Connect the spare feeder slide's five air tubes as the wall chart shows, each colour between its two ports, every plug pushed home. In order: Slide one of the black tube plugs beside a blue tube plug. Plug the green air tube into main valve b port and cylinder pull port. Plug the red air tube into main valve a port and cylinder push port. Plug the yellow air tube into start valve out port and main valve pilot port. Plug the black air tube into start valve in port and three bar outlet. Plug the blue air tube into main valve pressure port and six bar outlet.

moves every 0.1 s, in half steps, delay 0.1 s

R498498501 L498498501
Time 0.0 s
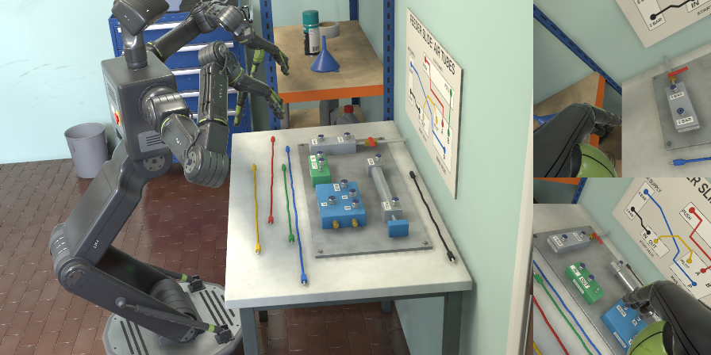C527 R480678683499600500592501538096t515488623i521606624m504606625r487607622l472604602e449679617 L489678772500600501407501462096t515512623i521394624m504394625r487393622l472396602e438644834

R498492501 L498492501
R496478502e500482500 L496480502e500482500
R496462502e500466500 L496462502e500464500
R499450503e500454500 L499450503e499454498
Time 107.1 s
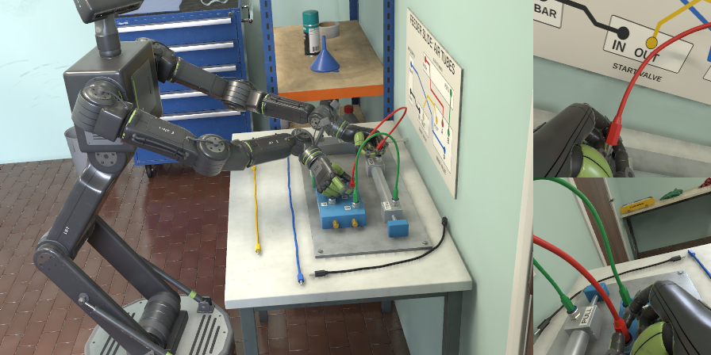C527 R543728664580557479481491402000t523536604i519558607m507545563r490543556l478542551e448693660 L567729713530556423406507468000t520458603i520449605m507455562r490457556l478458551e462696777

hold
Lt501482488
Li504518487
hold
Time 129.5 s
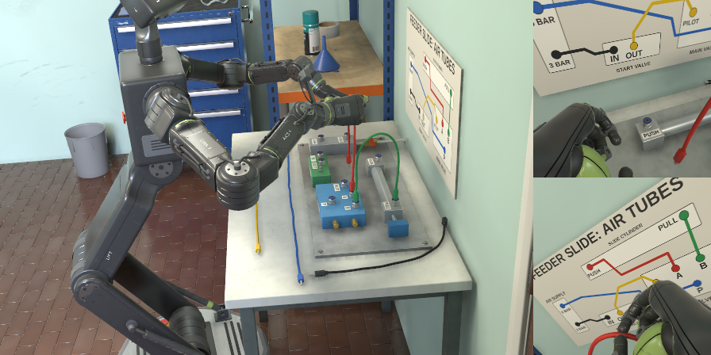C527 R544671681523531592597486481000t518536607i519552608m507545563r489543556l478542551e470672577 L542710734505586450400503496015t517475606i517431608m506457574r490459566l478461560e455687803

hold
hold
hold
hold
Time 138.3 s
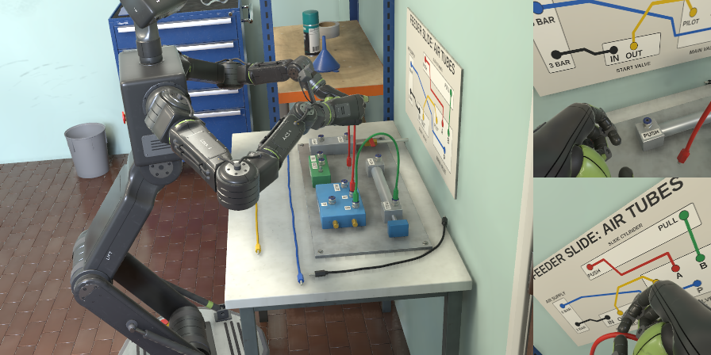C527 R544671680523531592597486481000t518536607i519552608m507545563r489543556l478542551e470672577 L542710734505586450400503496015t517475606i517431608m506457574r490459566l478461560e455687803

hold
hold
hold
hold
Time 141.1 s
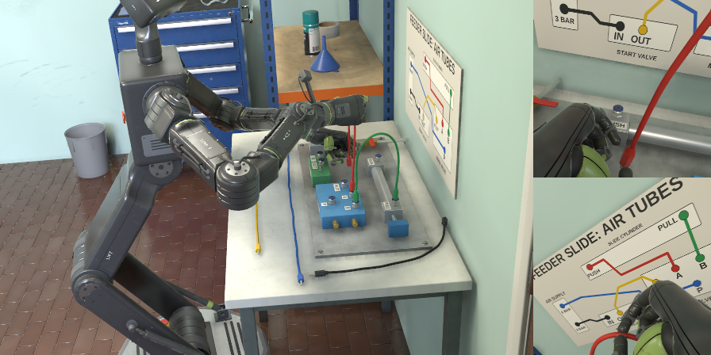C527 R544671680523531592597486481000t518536607i519552608m507545563r489543556l478542551e470672577 L545729709537570439411509456015t517475606i517431608m506457574r490459566l478461560e449714781

L506498489
L503498492
L499498498
hold
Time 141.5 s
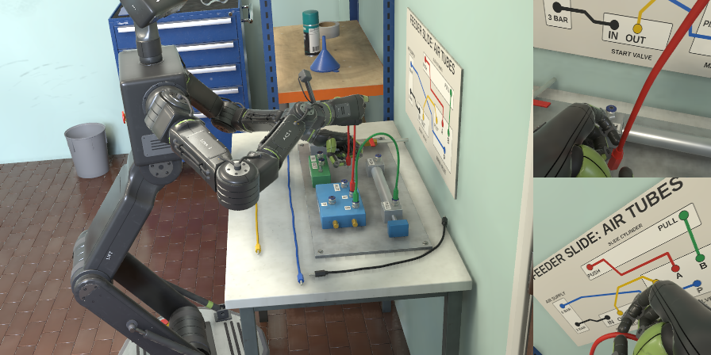C527 R544671680523531592597486481000t518536607i519552608m507545563r489543556l478542551e470672577 L546730707537570439411509456015t517475606i517431608m506457574r490459566l478461560e451714778

hold
hold
hold
L496500502t501496500i501505500
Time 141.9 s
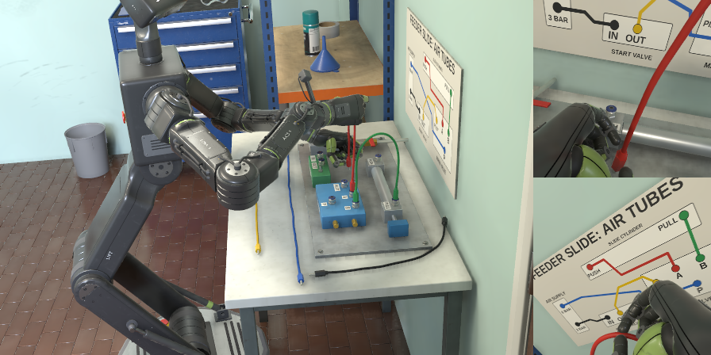C527 R544671680523531592597486481000t518536607i519552608m507545563r489543556l478542551e470672577 L546729707537570439411509456015t517475606i517431608m506457574r490459566l478461560e451714778

L496502502
L496502502i500505500
Lt500498500i500505500
Lt500498500i501505500
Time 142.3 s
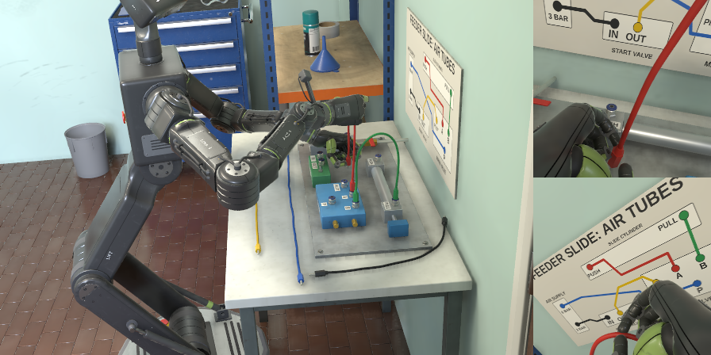C527 R544671680523531592597486481000t518536607i519552608m507545563r489543556l478542551e470672577 L546730707537570439411509456009t518471606i518437608m506457574r490459566l478461560e450714778

Lt500498500i501506500
Lt500497500i501506500
Lt499496500i500506500
Lt500500499i500501499
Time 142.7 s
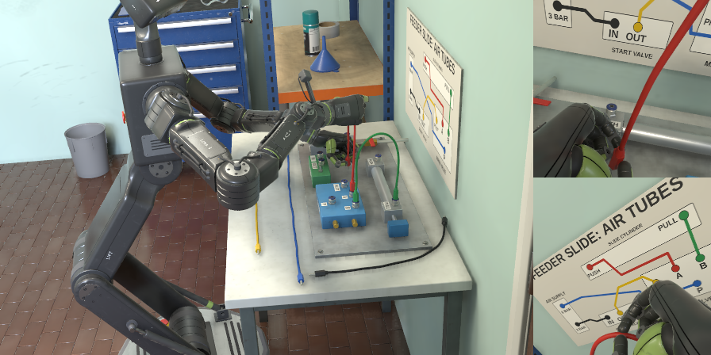C527 R544671680523531592597486481000t518536607i519552608m507545563r489543556l478542551e470672577 L546730707537570439411509456002t518468607i519444609m506457574r490459566l478461560e450714778

Lt500497498i500504497m500500499l501500499
Lt501493497i501507496m500500497r500500497l501500497
Lt501491496i502509495m500500497
Lm500500497r500500497l501500497
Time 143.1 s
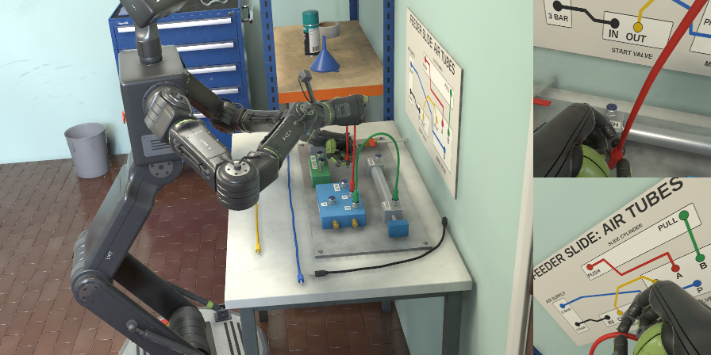C527 R544671680523531592597486481000t518536607i519552608m507545563r489543556l478542551e470672577 L546730707537570439411509456000t518465606i519447607m506457571r490459564l479461558e450714778

Li501506497m500500497r500500497l500500498
Lt500495498i500504498m500500497l500500498
Lt500495498i500504498m500500497r499500497l500500498
Lt500494498i501504499m500500497l500499498
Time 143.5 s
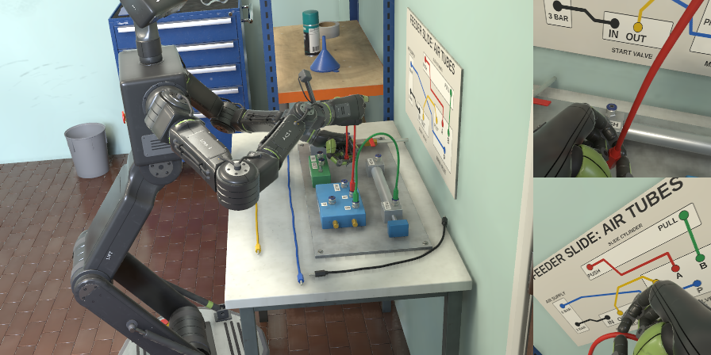C527 R544671680523531592597486481000t518536607i519552608m507545563r489543556l478542551e470672577 L546730707537570439411509456000t518463605i520450606m506456566r491460561l479461555e450714778

Lt500494498m500499498r500499497l500499498
Lt500493497i501505498m500499498l500499498
Lt500492497r500499498l500499498
Lt500492496i500506496r499499498
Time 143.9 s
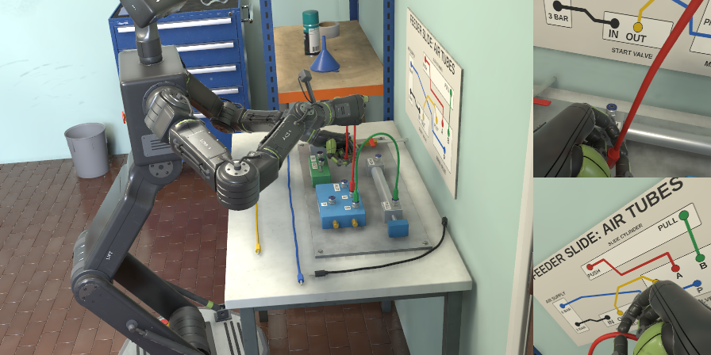C527 R544671680523531592597486481000t518536607i519552608m507545563r489543556l478542551e470672577 L546730707537570439411509456000t518461605i521451606m506455563r490459557l478459552e450714778

Lt501491496i500506496l500499499
Lr500498499
hold
Lr500499500
Lt501492496i501506496m500500501
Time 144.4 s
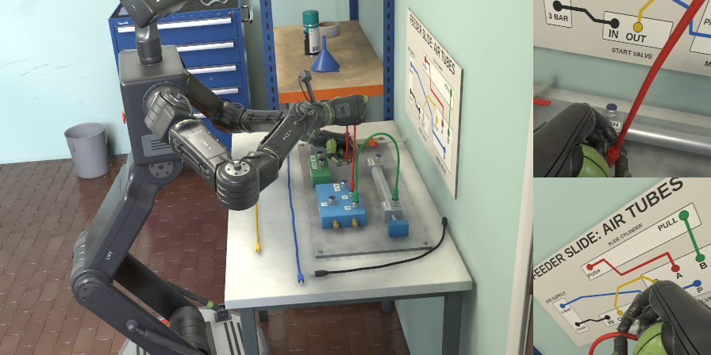C527 R544671680523531592597486481000t518536607i519552608m507545563r489543556l478542551e470672577 L546730707537570439411509456000t517461606i520451607m506455563r490457556l478458551e450714778

L497498503t501499499i500498499m500501505r500502504l501501503
Lt500507501i498488501m500501509r500504505l501502507
L497498503t500511500i497485501m500501506r500502508l500502505
Lt499510500i498488501m500500504
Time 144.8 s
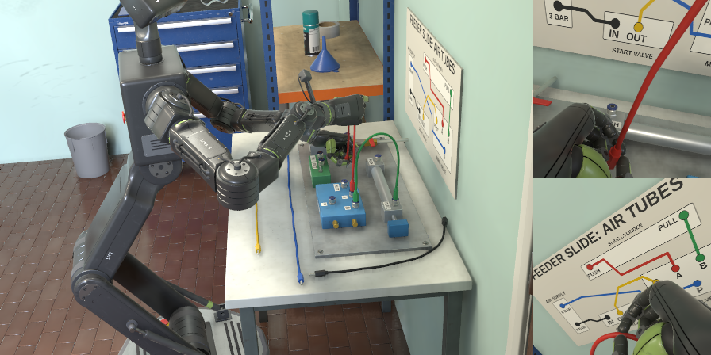C527 R544671680523531592597486481000t518536607i519552608m507545563r489543556l478542551e470672577 L546730707537570439411509456000t518465606i519443607m506456569r490460560l479460556e450714778

Lt500505500m500500503l500500502
Lt500501500m500500504r500500502
Lt500499500i500501500
Ll501500501
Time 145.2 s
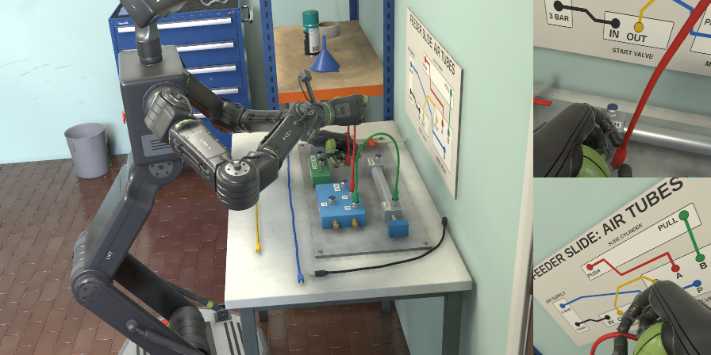C527 R544671680523531592597486481000t518536607i519552608m507545563r489543556l478542551e470672577 L546730707537570439411509456011t517471606i518435608m506456573r490460565l478460558e450714778

hold
hold
Ll500501501
hold
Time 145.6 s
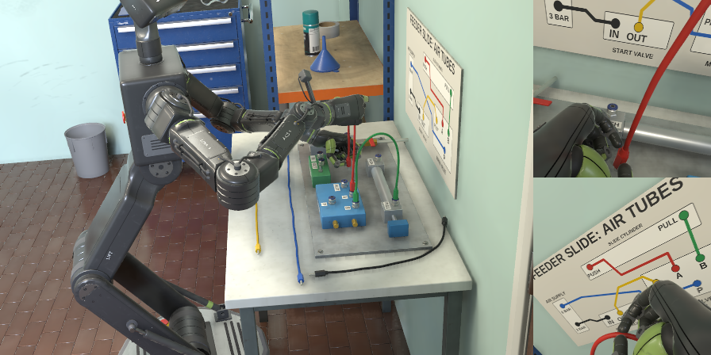C527 R544671680523531592597486481000t518536607i519552608m507545563r489543556l478542551e470672577 L546730707537570439411509456009t517471606i518436608m506456574r490460566l479460559e450714778

hold
hold
hold
hold
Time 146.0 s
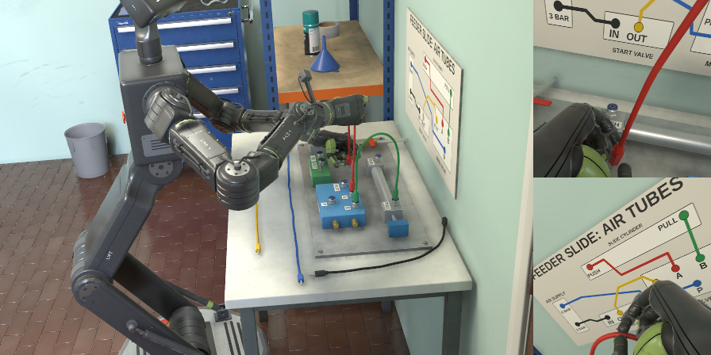C527 R544671680523531592597486481000t518536607i519552608m507545563r489543556l478542551e470672577 L546730707537570439411509456009t517471606i518436608m506456574r490460566l479461560e450714778

hold
hold
hold
hold
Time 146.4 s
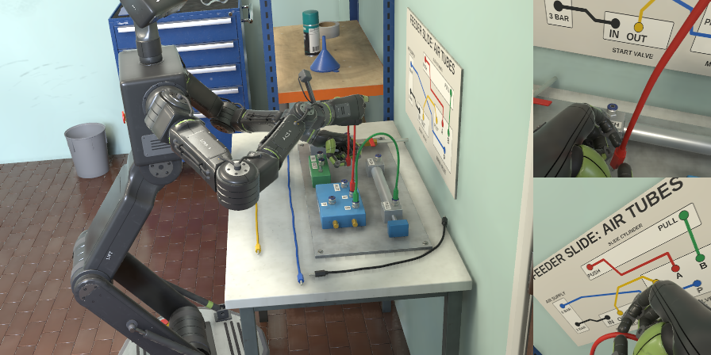C527 R544671680523531592597486481000t518536607i519552608m507545563r489543556l478542551e470672577 L546730707537570439411509456009t517471606i518436608m506456574r490460566l479461560e450714778

hold
hold
hold
hold
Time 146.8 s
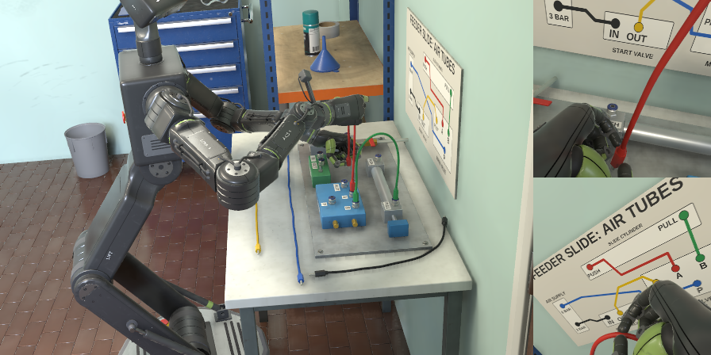C527 R544671680523531592597486481000t518536607i519552608m507545563r489543556l478542551e470672577 L546730707537570439411509456009t517471606i518436608m506456574r490460566l479461560e450714778

hold
hold
L497496503
L498494505
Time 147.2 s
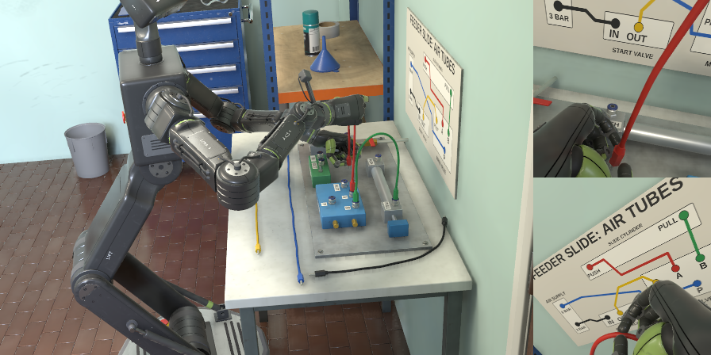C527 R544671680523531592597486481000t518536607i519552608m507545563r489543556l478542551e470672577 L546730707537570439411509456009t517471606i518436608m506456574r490460566l479461560e450714778

hold
hold
hold
L498498501
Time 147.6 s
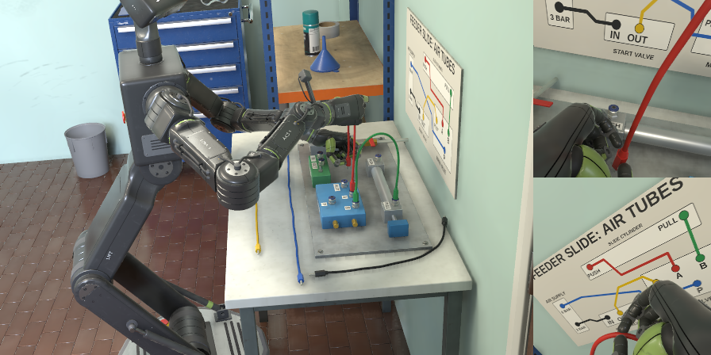C527 R544671680523531592597486481000t518536607i519552608m507545563r489543556l478542551e470672577 L546730708537570439411509456009t517471606i518436608m506456574r490460566l479461560e450714779

hold
hold
hold
hold
hold
